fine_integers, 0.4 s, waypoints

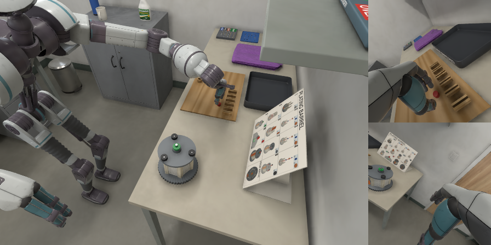R 515 -496 340, 0 0 -100, 100 0 0, 119, tips 21 -14 152, 30 130 154, 6 130 155. L 846 330 68, 0 0 -100, -10 -99 0, 32, tips 21 -32 153, 34 -85 155, 9 -84 154. Base. Camera 915 -585 844, -20 65 -73, 96 27 -2
51513,-49610,33984,22212,22216,2,11900,2128,-1356,15191,2995,12960,15360,573,13030,15451,84613,33036,6833,-31332,1570,21,3194,2125,-3182,15310,3362,-8460,15456,869,-8372,15419,0,0,0

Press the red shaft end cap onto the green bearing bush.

51526,-49607,33963,22211,22223,-2,11900,2125,-1353,15192,2996,12954,15362,572,13023,15453,85156,33761,4994,-31329,1583,23,3160,2141,-3187,15311,3360,-8463,15453,870,-8377,15422,6,-5,-1
